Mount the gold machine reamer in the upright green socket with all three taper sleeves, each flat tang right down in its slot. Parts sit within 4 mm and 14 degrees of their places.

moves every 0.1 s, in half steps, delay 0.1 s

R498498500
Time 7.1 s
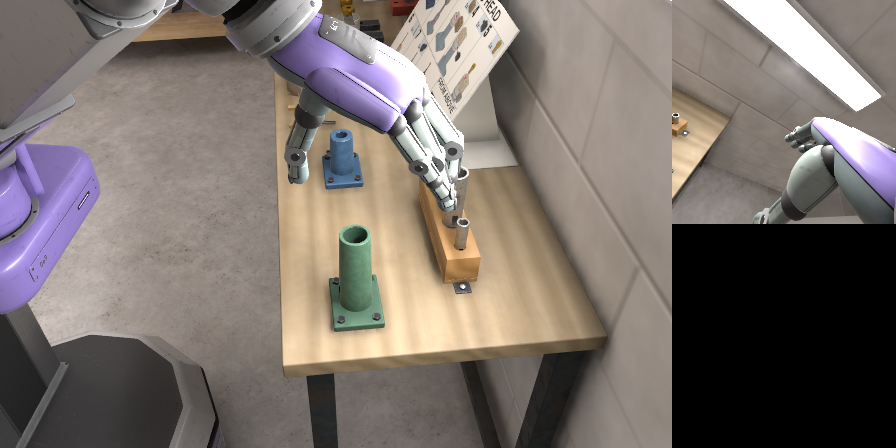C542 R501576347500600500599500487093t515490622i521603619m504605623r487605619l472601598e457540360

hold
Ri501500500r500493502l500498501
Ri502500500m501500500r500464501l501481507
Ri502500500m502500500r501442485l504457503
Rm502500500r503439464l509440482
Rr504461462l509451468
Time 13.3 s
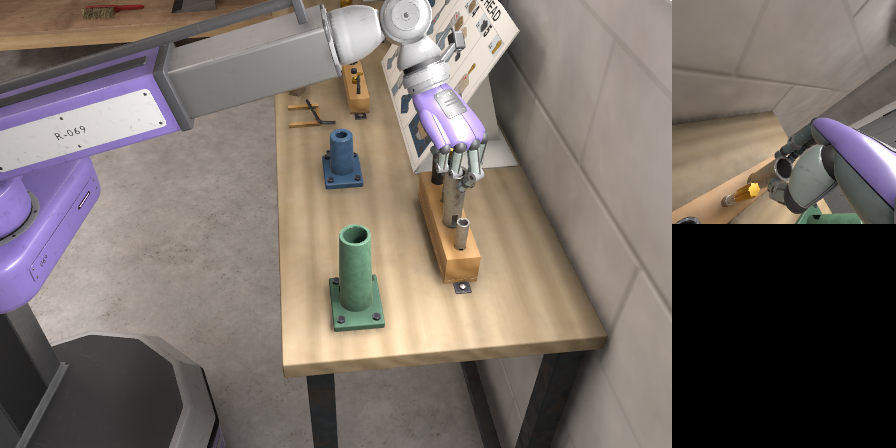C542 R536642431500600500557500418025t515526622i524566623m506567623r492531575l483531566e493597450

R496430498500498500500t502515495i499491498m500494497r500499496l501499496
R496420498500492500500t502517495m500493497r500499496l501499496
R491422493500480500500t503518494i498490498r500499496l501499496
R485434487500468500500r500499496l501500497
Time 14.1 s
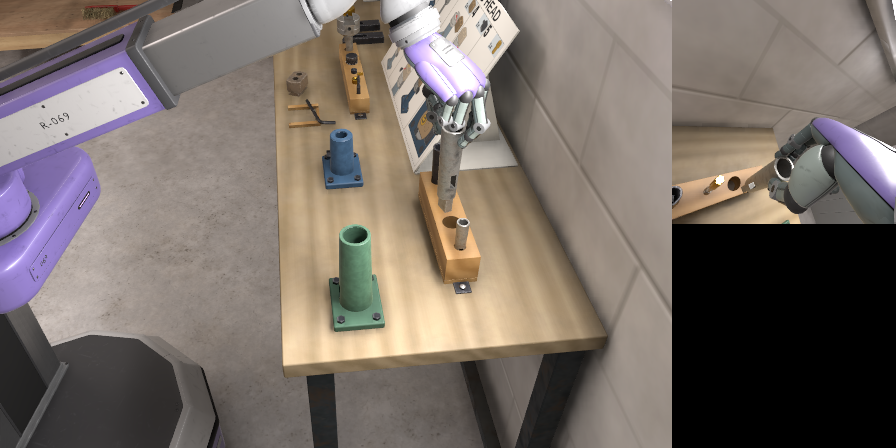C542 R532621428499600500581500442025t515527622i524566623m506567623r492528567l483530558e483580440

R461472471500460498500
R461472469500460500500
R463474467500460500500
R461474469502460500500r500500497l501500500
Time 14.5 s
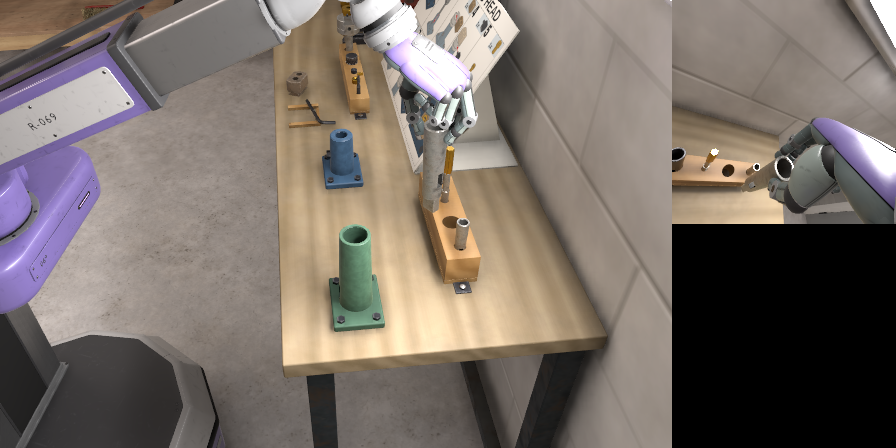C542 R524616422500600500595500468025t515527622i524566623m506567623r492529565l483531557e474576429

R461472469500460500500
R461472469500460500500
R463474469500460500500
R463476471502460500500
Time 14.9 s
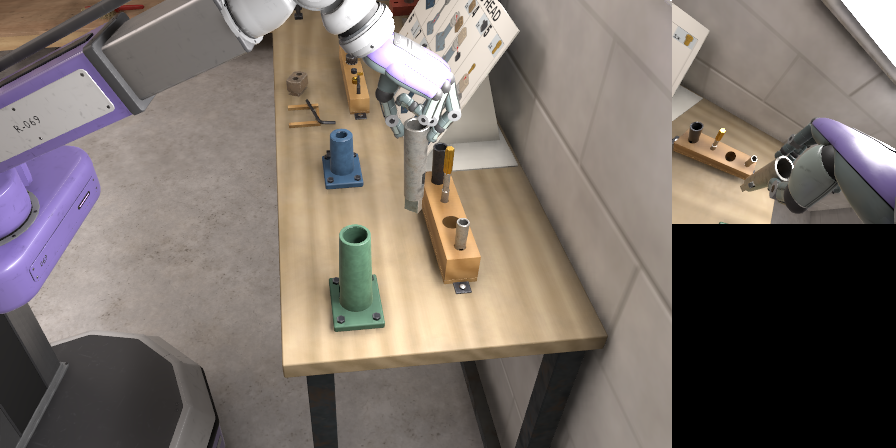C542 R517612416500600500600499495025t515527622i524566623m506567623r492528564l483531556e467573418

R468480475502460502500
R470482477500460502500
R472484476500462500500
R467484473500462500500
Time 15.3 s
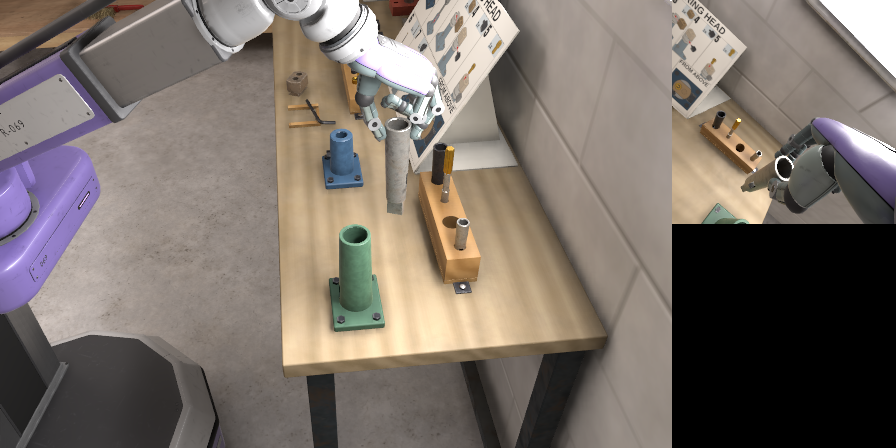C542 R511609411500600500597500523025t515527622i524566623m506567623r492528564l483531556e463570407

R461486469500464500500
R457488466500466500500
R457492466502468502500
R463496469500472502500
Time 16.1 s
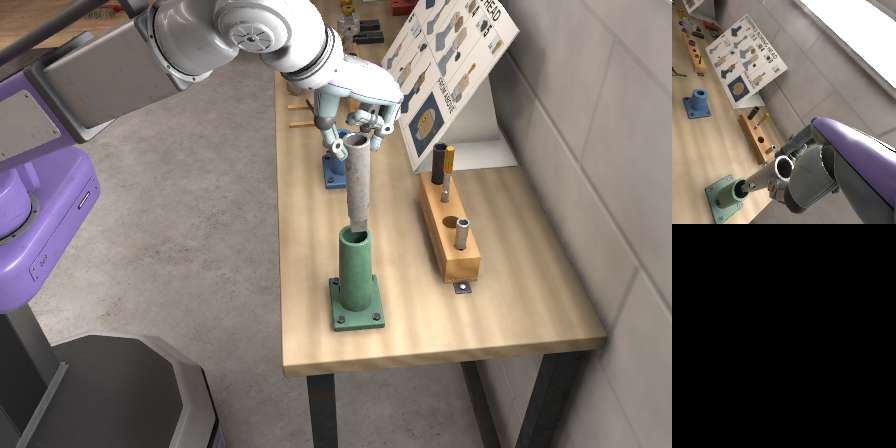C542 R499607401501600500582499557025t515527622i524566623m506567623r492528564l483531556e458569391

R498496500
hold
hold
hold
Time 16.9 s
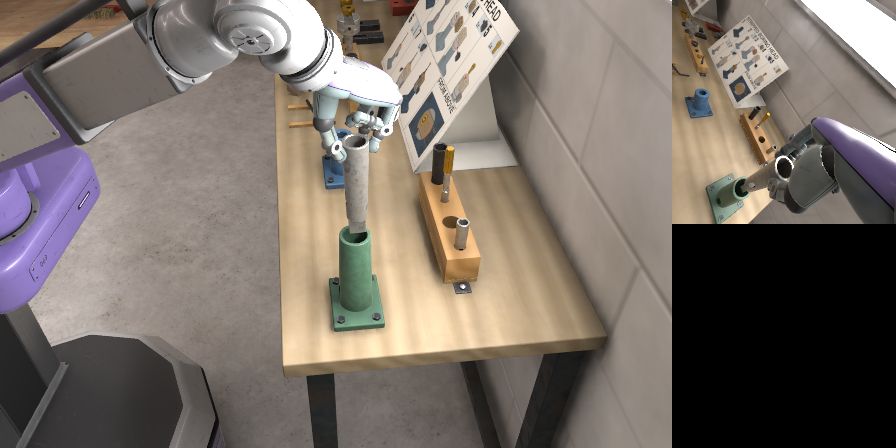C542 R499608402500600500582500557025t515527622i524566623m506567623r492528564l483531556e458569392

hold
R494504503500502500500
R492514503500504500500
R494522503500504500500
R496524500
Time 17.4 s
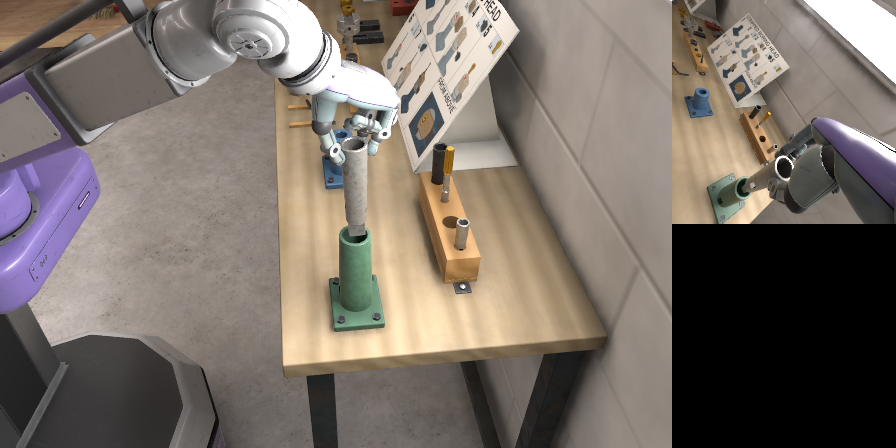C542 R498611402500600500583500555025t515527622i524566623m506567623r492528564l483531556e457572392

R498526500
R498526500
R500528500
R500532500
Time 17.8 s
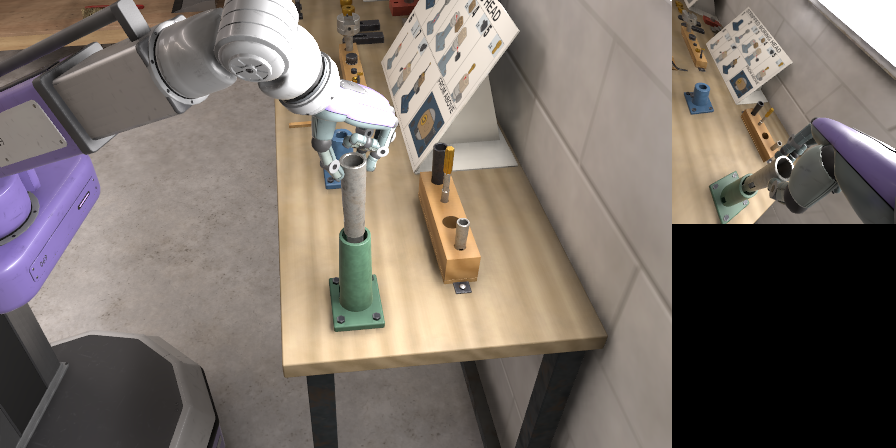C542 R498616402500600500583500555025t515527622i524566623m506567623r492528564l483531556e456578393

R500544500
R500554500
R500556500
R500550500
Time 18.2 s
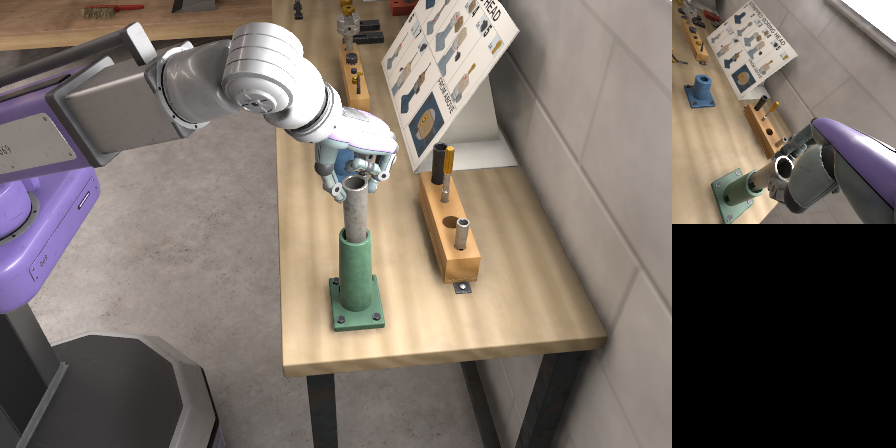C542 R499628402500600500583500555025t515527622i524566623m506567623r492528564l483531556e456587393

R498536500
R498526500t503517495i499490498
R498520500
R498520500
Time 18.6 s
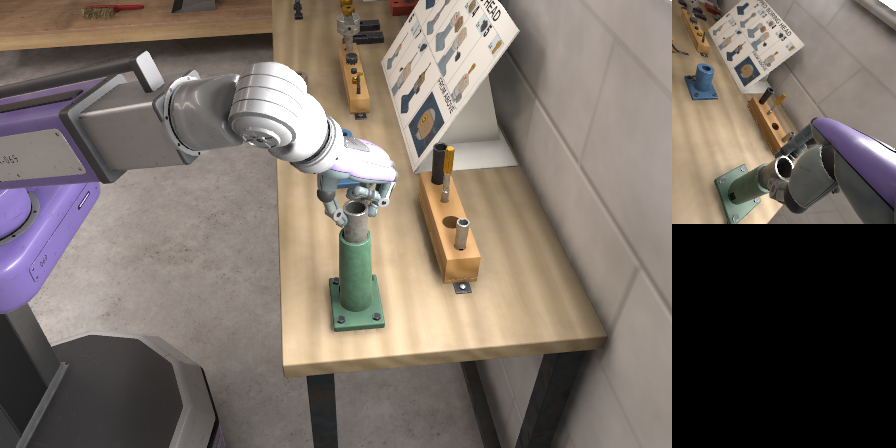C542 R499635402500600500583500555025t515527622i524566623m506567623r492528564l483531556e456593393

R498520500
R498518500
R500510500
hold
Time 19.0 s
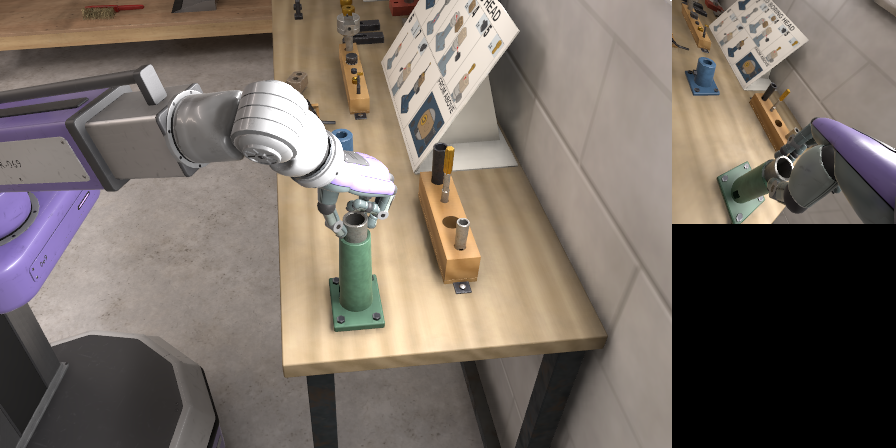C542 R499639402500600500583500555025t515527622i524566623m506567622r492528564l483531556e456596393

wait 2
R498498500t501509497i499495499m500497499r500500499
Rt500501500i500501500m500501500r500500499l500500499
Rt500499500r499500500l499500500
Ri500501500m500501500r499500500l500500501
Rt500499500m500501500r500500501l500500501
Ri500501500r501500500l501500500
Rt500496500i500505500m500505500l501500501
Rt500494500i500508500m500507500r500500504l500499505
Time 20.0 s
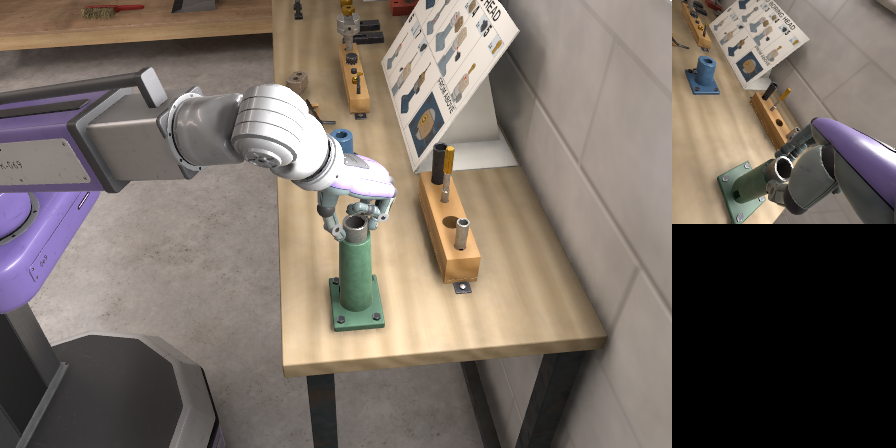C542 R499639402500600500583500555030t515524622i524568623m506569623r493528565l483531556e456596393

Rt500495499m500505500r499502509l500501509
Rt500499499r499502509l500500507
Rt500501500r499501505l499502509
Rr499501503
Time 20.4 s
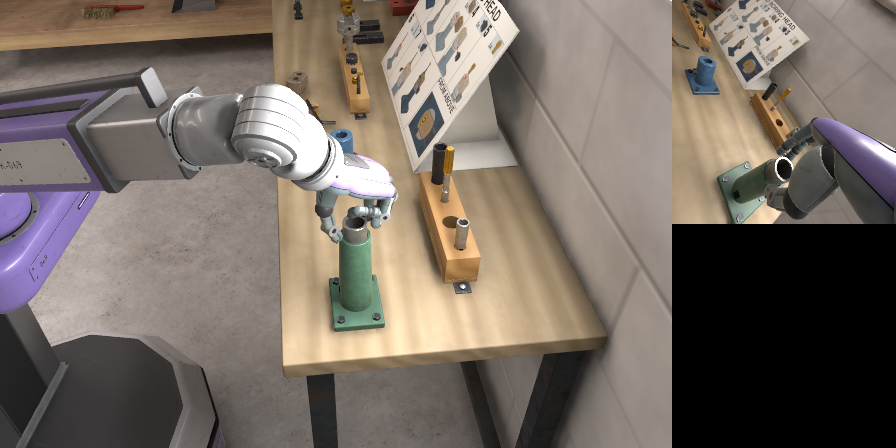C542 R499639402500600500583500555040t515520622i524575623m506575623r492530574l483531565e456596393

R498488500r500501503
R498468500i499500500r500501503
R505450510500502500500t500504500i499496500m500497500l501501502
R518442526t500504499i499495499m500499500
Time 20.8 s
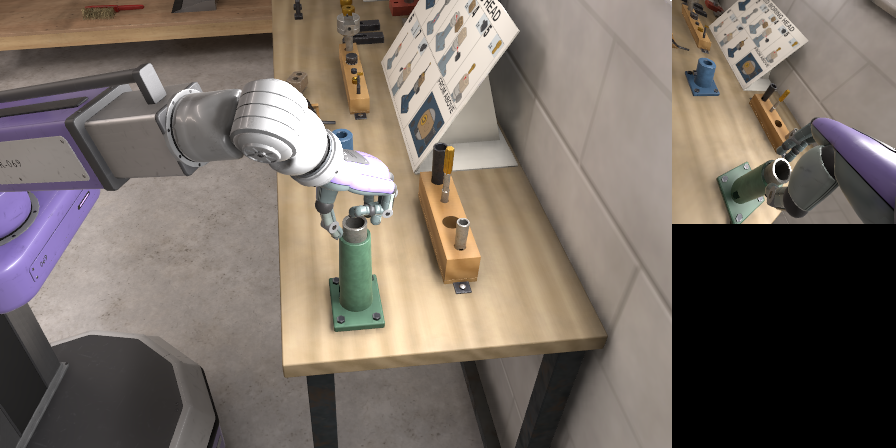C542 R499635402500600500583500555040t515520622i524575623m506575623r492531577l482532569e456592394

R533454551500502500500t500510498i500492499m500496499r500499497l501500499
R547480572500502500500t500501500i500499500m500498500r499500500l500500501
R554502586502504500500t500503500i500498500m500498500r500500499l501500500
R556508589t500497501i500503500m500500501r500500501l500500502
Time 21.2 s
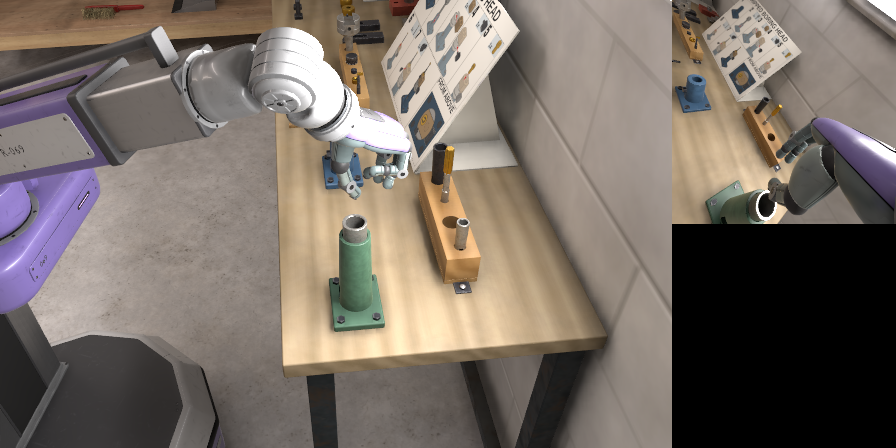C542 R507628414500600500584500554029t515526621i523569623m506571622r491531577l482532570e464587405

R556508589
R556508589500502498500
R558508591
R556510591500504498500t500499500
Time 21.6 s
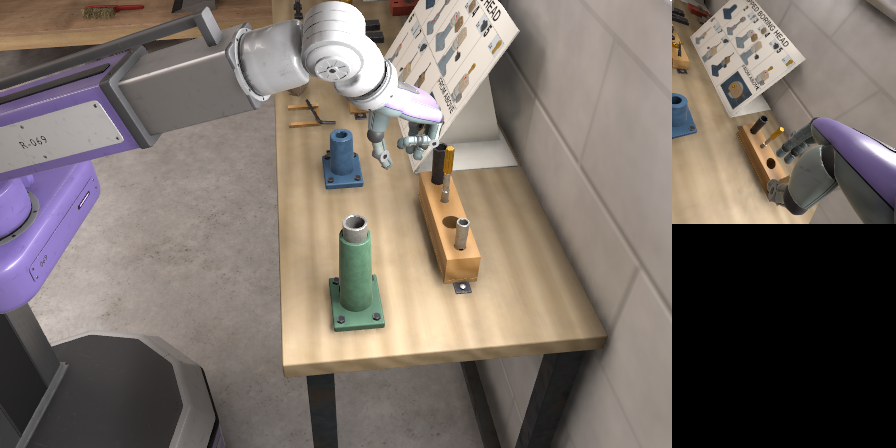C542 R518630432500600500585501552032t515525622i523572623m506571623r491531579l482532571e475588420

R554510588
R550512582
R544516570502502500500
R535524555
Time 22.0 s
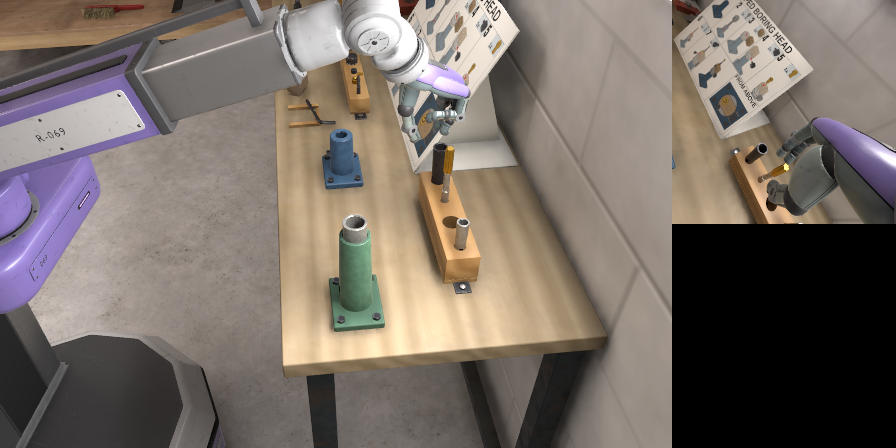C542 R529633449500600499586501551033t515524622i523572623m506571623r491531579l482532571e485590434

R525530538
R514534523500502498500
R505530510
hold
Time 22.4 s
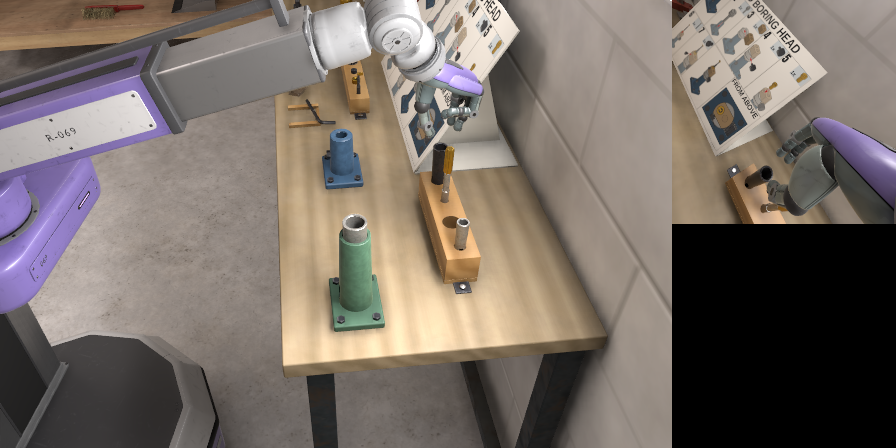C542 R534639457499600500587501550033t515524622i523572623m506571623r491531579l482532571e488596440

hold
hold
hold
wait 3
R498514496t500502500i500499500m500498500
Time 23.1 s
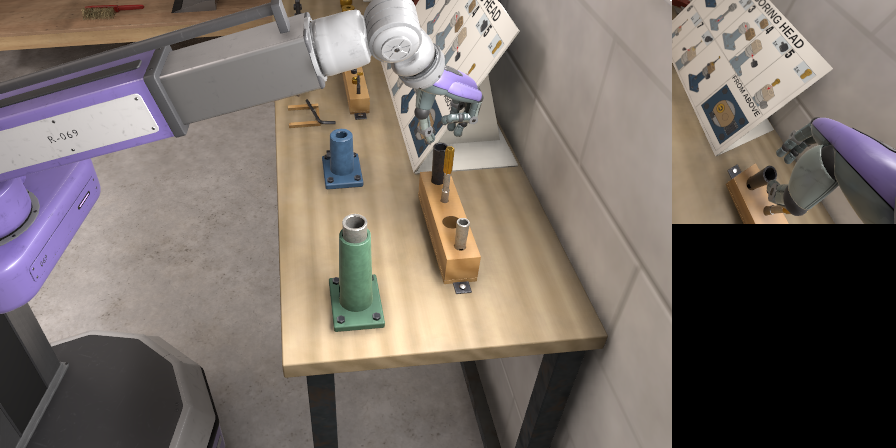C542 R534640457500600500587500550033t515524622i523572623m506571623r491531579l482532571e488596440

R496530496t500503499i500501500m500498499r500500499l501501500
R496538498t501508498i500498500m500496499r500500497l501500498
R496532500t500501500i500499500m500499500r500500499l500501500
R496520498t500501500i500501500
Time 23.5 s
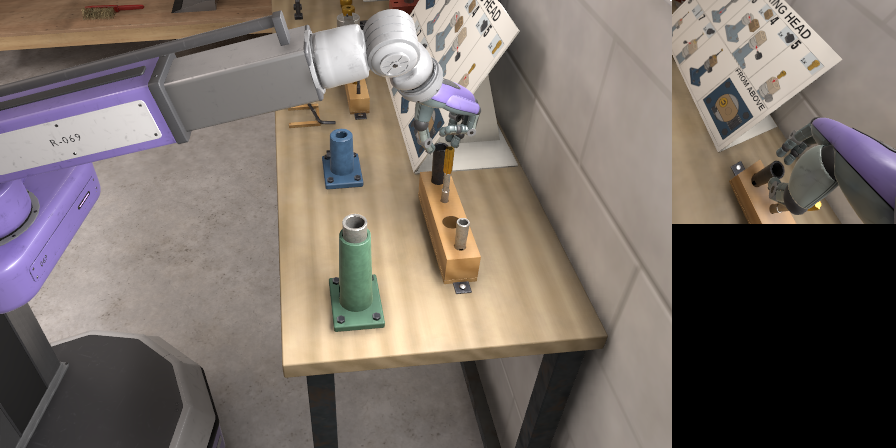C542 R534647457500600500587500550025t516529621i523570623m506568622r492531577l482532569e487602439

Rt500505499i500498500m500497499r500499498l501500499
R498498498t500498501i500499500m500501500r500500501l501500501
Rt500501500i500499500m500499500r499500500
Rt500504499i500498500m500497500r500500498l501500499
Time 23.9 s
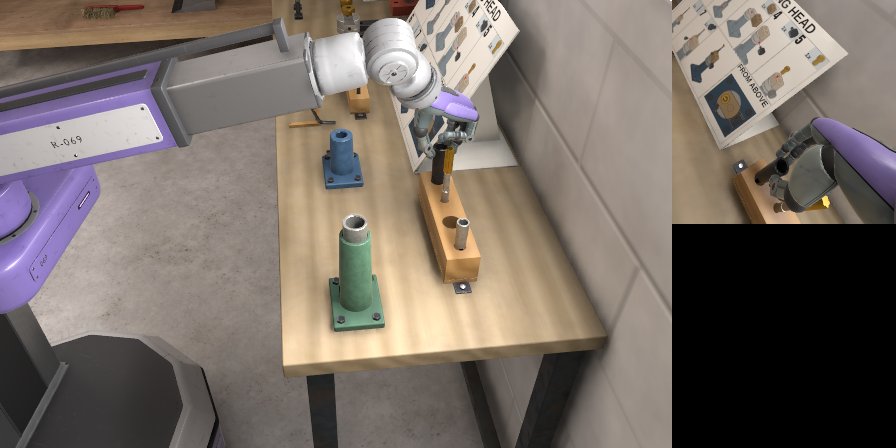C542 R534648457500600500587500550025t515529621i523570623m506568622r491531578l482532570e487603439

Rt500501500i500499500m500498500r500501500l500500501
Rt499502501i500497500m500496500
Rt499496501i500497500m500501500r500500501
hold
Ri500497500
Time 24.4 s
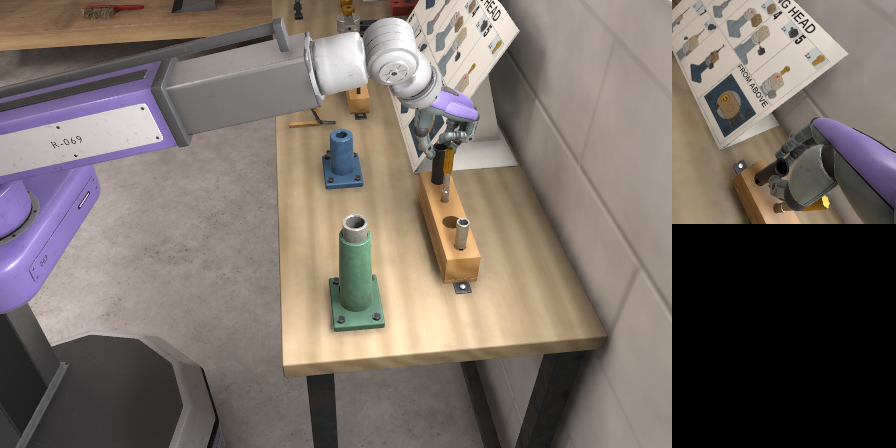C542 R534648457500600500587500550022t515529622i523566623m506566623r491532578l482532571e487603439

Rt500499500i500497500
Ri500497500
Ri500496500
hold
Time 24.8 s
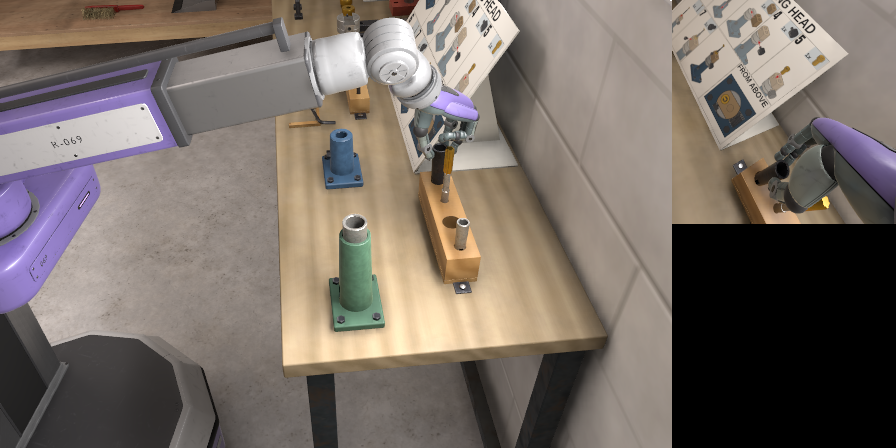C542 R534648457500600500587500550023t515527622i523563623m506567623r491531578l482532571e487603439

Ri500496499
Rt501504499i500499500m500499500r500500499
Rt501509498i499498500m500497499r500499496l501500497
R498494498t501507498i499499500l502499496
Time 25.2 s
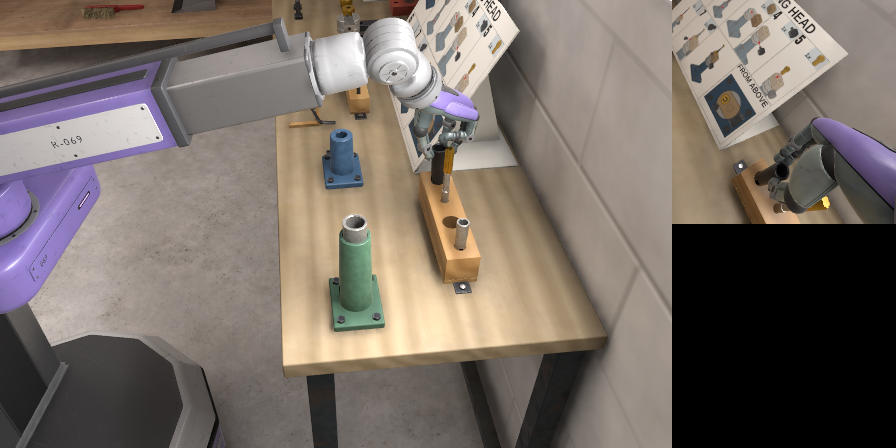C542 R534648457500600500587500550022t515528622i524562623m506567622r491531578l482532571e487603439

R498476498i499496499r500499496
R498452498t500504499i500495499m500498500r500499496l502499496
R498426498t500506499i500494499m500497500r500499496l501499496
R495412494t501508498m500496499r500499496
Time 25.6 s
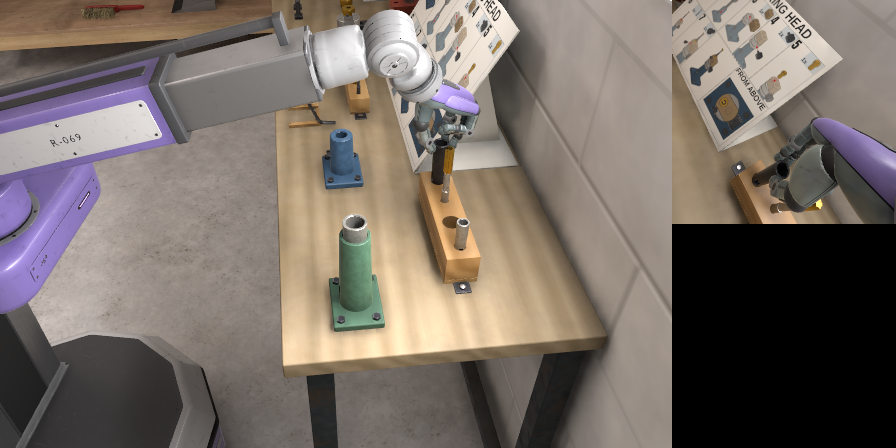C542 R534643457500600500587500550019t515530621i524562623m506565622r492530574l483531565e487596439

R481410470t501509498i499494499r500499496l501500497
R463420443t502511496i498494498m499496498r500499496l501500497
R449434420t502512496i498493498m499495498r500499496l501500497
R442444411t502513496r500499496l501500497
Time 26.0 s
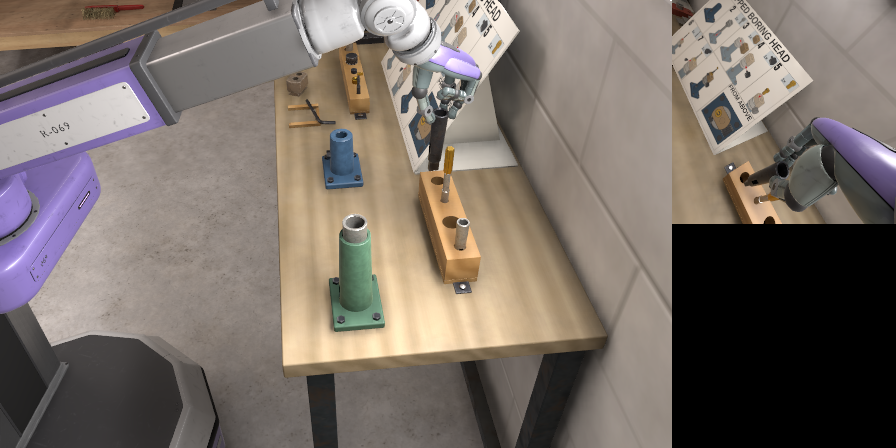C542 R529626450500600500587500550017t515530621i524562623m506564622r492529570l483530561e482583431

R439450407i499492498r500499496
R439450407r500500496l500501499
R439450407
R442452409
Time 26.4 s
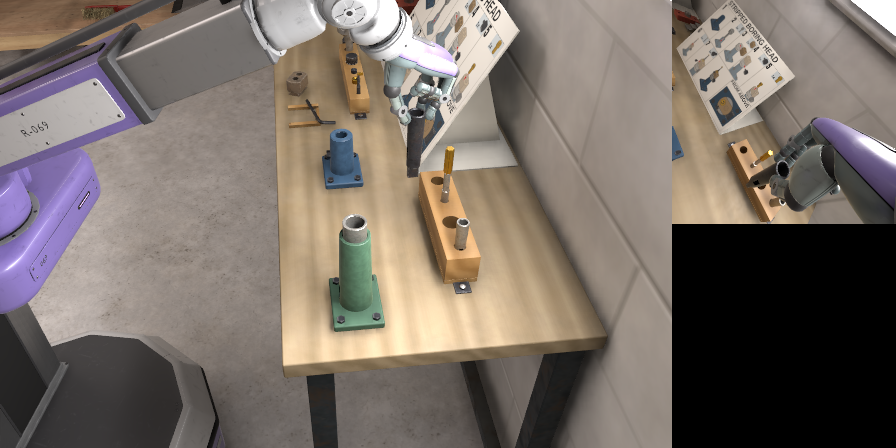C542 R518616431500600500587500550017t515531621i524562623m506564622r492528566l483530558e471575416

R441454407
R444460409r500501497l501500499
R446474414
R451484422
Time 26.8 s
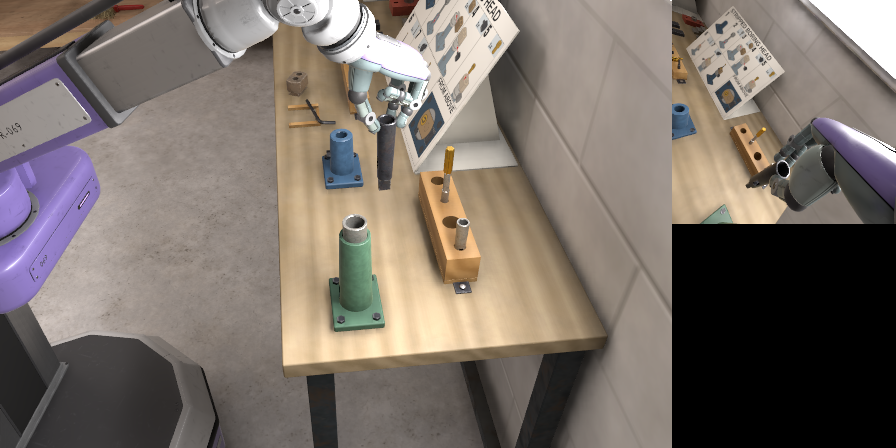C542 R505607411501600500587500550017t515531621i524562623m506564622r492529564l483531556e461569401

R460494439
R472500454
R484502475
hold
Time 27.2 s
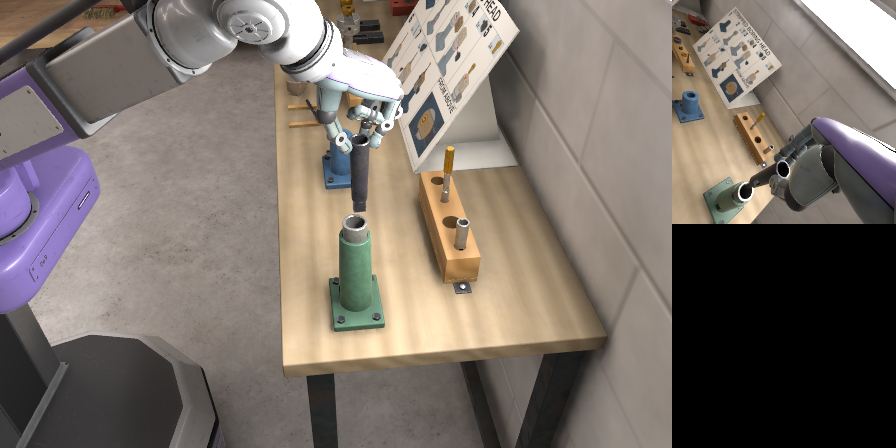C542 R499607402500600500587500550017t515531621i524562623m506564622r493529564l483531556e456569393

hold
hold
hold
hold
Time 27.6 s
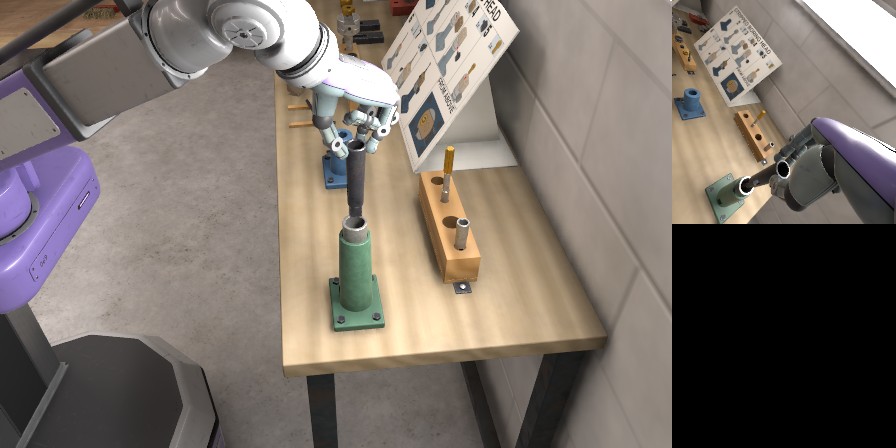C542 R499607402500600500587500550017t515531621i524562623m506564622r493529564l483531556e457569393

R498498500
hold
Rt501511496
R498498500
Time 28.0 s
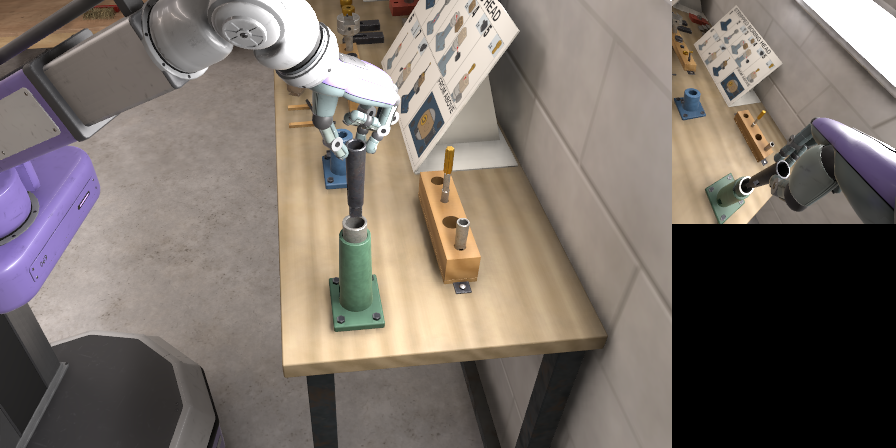C542 R499607402500600500587500550017t515531621i524562623m506564622r493529564l483531556e456569393

hold
hold
R498502500500504500500
R498508498500506500500
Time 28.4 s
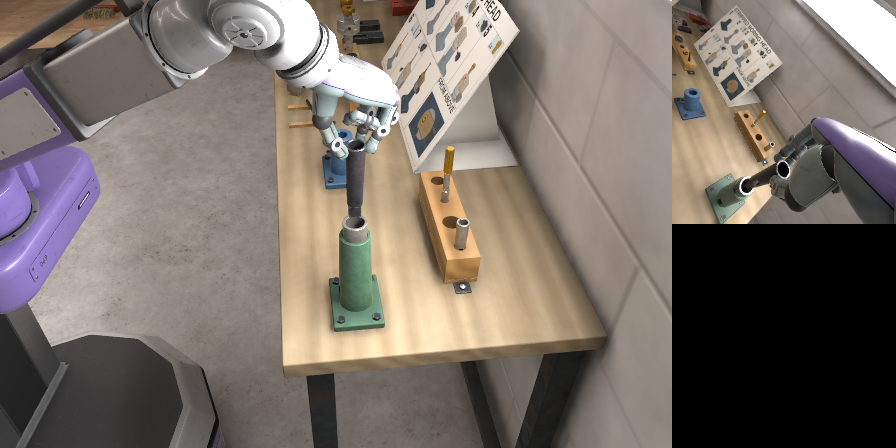C542 R499607402500600500587500550017t514531621i524561623m506564622r493529564l483531556e456569394

R498518498500506500500
R496522498500506500500
R496526500
R498526500
